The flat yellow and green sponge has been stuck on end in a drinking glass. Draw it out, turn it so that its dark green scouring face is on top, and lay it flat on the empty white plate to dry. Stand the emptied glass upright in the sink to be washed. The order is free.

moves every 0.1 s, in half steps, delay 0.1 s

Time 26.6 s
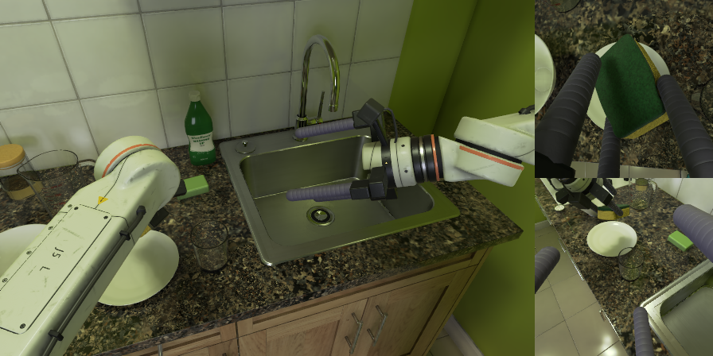C540 R512593361411538526490430571116e668554346 L438624373465577554590511543062e440586244

R454570515527496477500 L476522493512518529500
R458560513525494476500 L474550492511518527500
R464554515524496478500 L476574493511520527500
R463556516522496481500 L481588497511518527500
R457560517521496483500 L487590498511516524500
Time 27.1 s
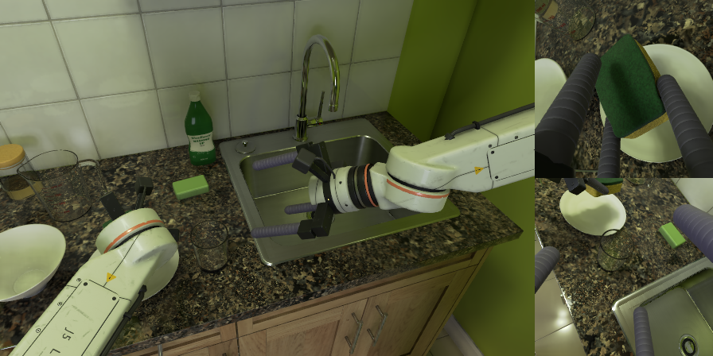C540 R497613366420551533468419549116e641548345 L430640372457558569590534527062e438601232

R451566520517496485500 L493580500508516520500
R445572521516498487500 L498566499508514517500
R448568521516498487500 L499546497505506511500
R454560520516498487500 L499532497502502504500
R463546516515498488500 L501518498
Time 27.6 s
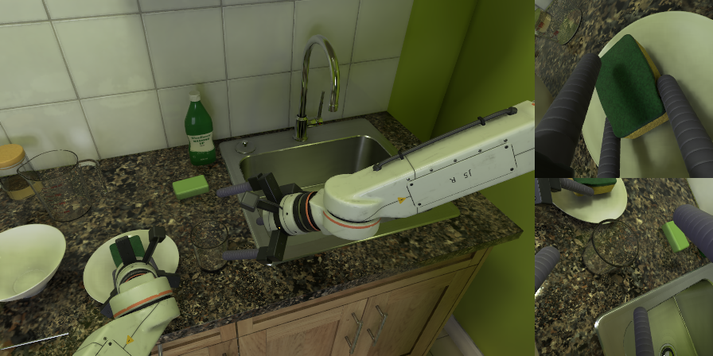C540 R484631372426556538456418536116e622552345 L428657372457549576588543521062e438606229

R471536512511498491500 L504514498
R486518507506498494500 L504506498
L503500499
hold
R503498499
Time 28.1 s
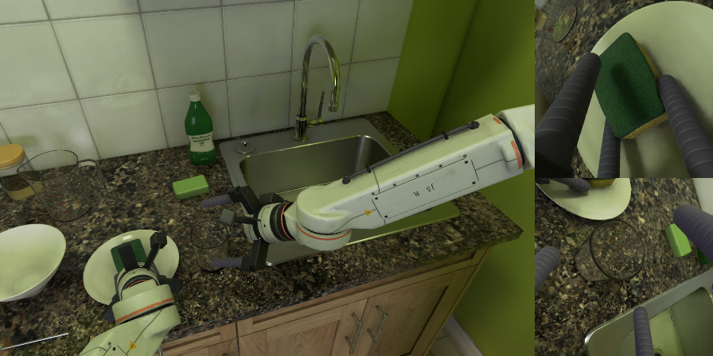C540 R478638374429558541450418529116e610555342 L428660372457549576588543521062e438606229

L501498498500500500518
L501496498
L501494498500500500526
L503494499
hold
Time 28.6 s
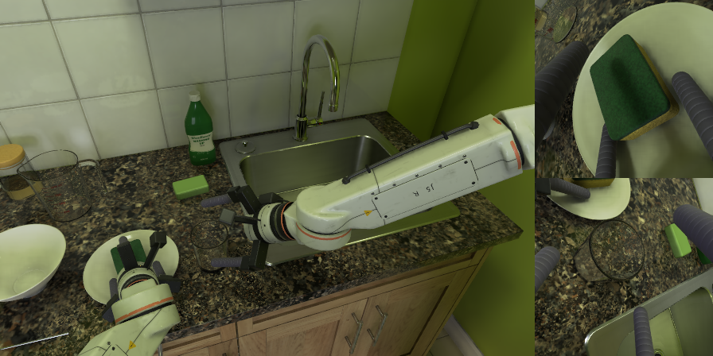C540 R478638374429558541450418529116e610555342 L428660372457549576588543521088e438606229

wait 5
L504496498
hold
L503496499
hold
L505488496
L509470487
R497502501 L511450476500500500504
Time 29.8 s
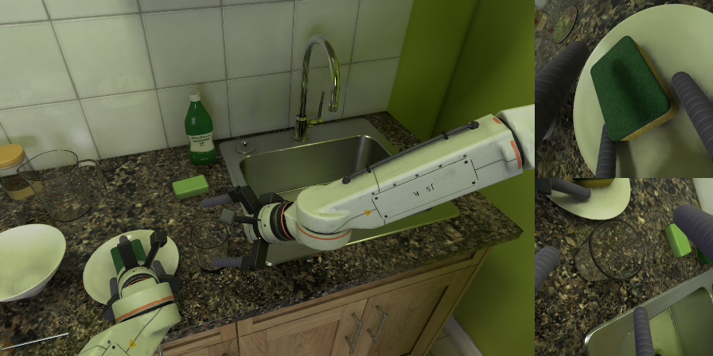C540 R478638374429558541450418529116e610555342 L429659372457549576588543521088e438606229

R485512509 L514436464
R470524516 L514434454500500500514
R461532522 L510438444
R459534523 L507444438500500500508
R463528519502500501500 L506448440
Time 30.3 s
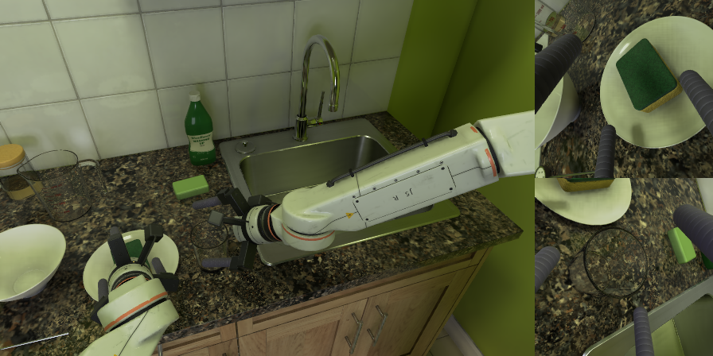C540 R471643378429558541450418529116e604561343 L431643361458549576588543521102e440613216

R473522516 L506454447499500502506e515526455
R481516514 L506462454
R487510508502500501464 L505472467
R493504503 L503484485
R499500502
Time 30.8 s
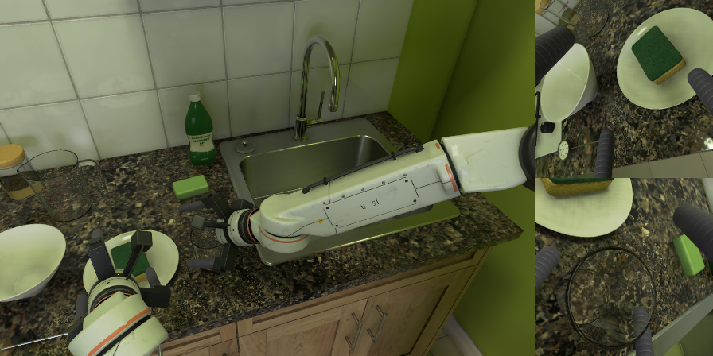C540 R463650383429557541450418529115e596569343 L433632348458549576588544521116e445622204

L503498499
hold
hold
hold
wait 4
R505496496
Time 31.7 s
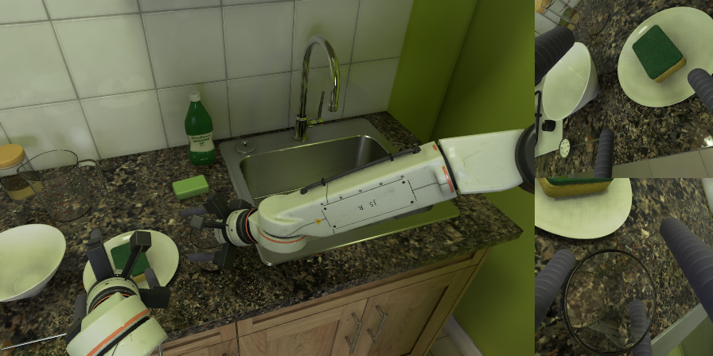C540 R463650383429557541451418529090e596569344 L433632347457549576587544521116e445622204

hold
hold
R506492499
R509472504
R516448513
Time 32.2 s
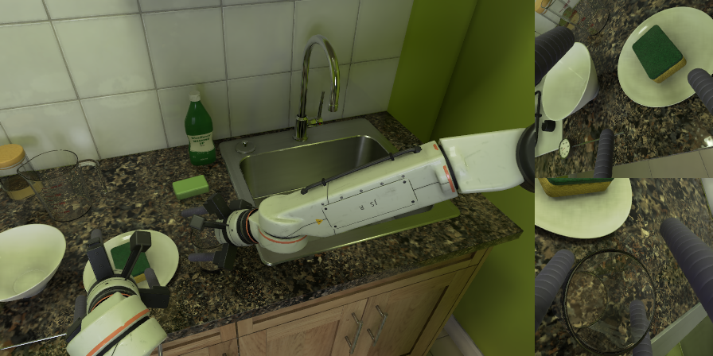C540 R463649383429557541450418529090e596569344 L432632348457549576588544521116e445622204

R528436530
R542440549500498500500
R552460566500496500500
R561482578500494500500
R563498582499494502500
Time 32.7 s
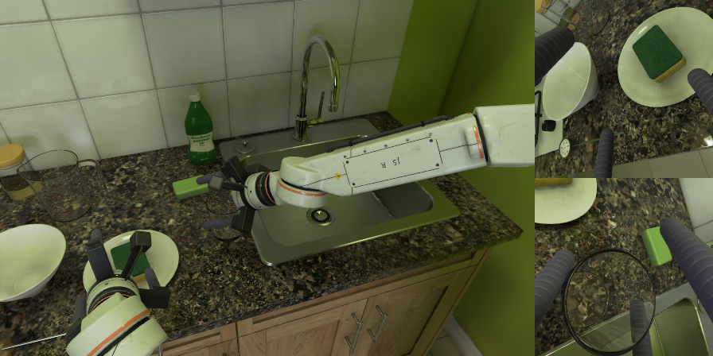C540 R474636398428557540450418527090e608562347 L433632347457549576587544521116e445622204

R563498582499494502500
R563498580500494500500
R563498580501494498500
R563500580500494500500
R563502580502492501500
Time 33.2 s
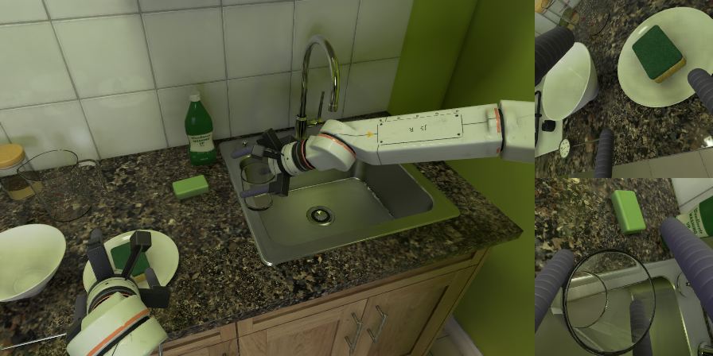C540 R489636419426558536448418525090e623573359 L433632348457549576588544521116e445622204

R561516578502492501500
R556532571500492500500
R547554560
R539572547
R525588531
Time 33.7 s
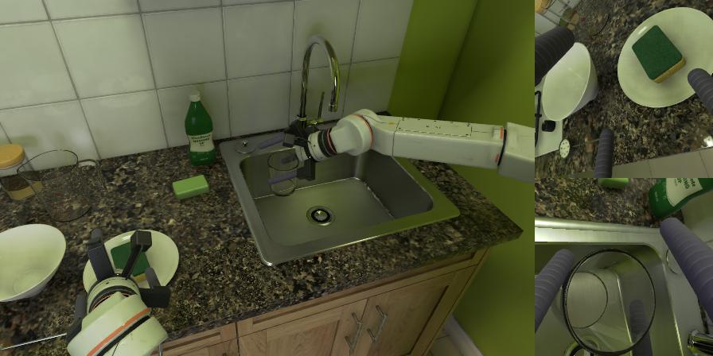C540 R505649440424558531447418523090e636598368 L433632348457549576588544521116e445622204

R518594519
R514594512
R512592510e484560499
R509584508
R510572507
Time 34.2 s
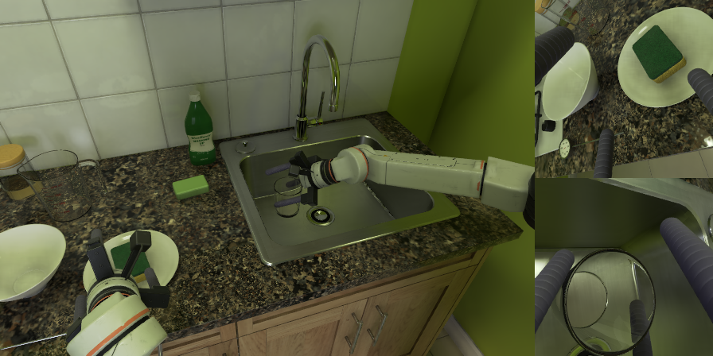C540 R508676445424557531447418522090e634615369 L433632348457549576587544521116e445621204

R509558504
R508542503
R504520501
R504502498
hold
